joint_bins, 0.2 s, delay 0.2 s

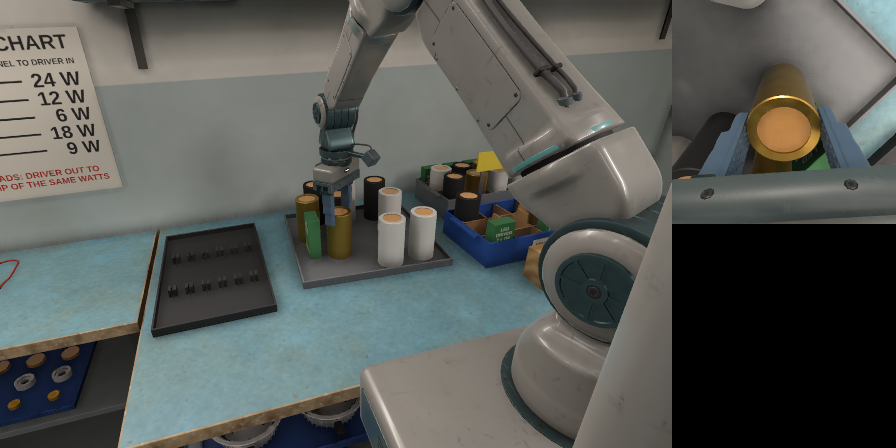R joints -20 41 -11 93 10 47 -36, 601 116 105, -1 0 -100, -65 76 0, 55. Torso joints 509. Base. Camera -161 333 486, 86 -24 -45, -28 -96 -3

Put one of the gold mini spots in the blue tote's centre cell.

127 119 127 125 125 141 130 103 128 128 128 128
